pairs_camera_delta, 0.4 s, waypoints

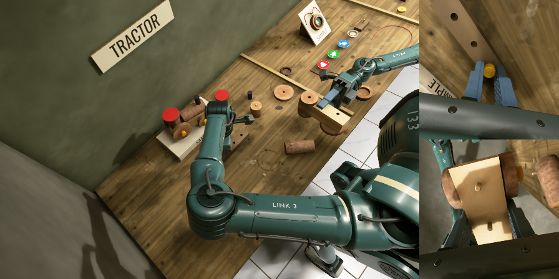R 331 -88 785, -74 64 -22, 16 48 86, 47. L 54 27 879, 14 48 87, 1 88 -48, 16. Base. Camera 827, -16 -48 -86

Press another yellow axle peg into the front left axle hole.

R: position x=+0 y=+0 z=-1 rotation rx=-0.1 ry=+0.0 rz=+0.0 grip=-10 | L: position x=+1 y=-25 z=-41 rotation rx=-0.1 ry=+0.8 rz=+0.7 grip=-16 | base forward=+0 left=+0 turn_left=+0.0
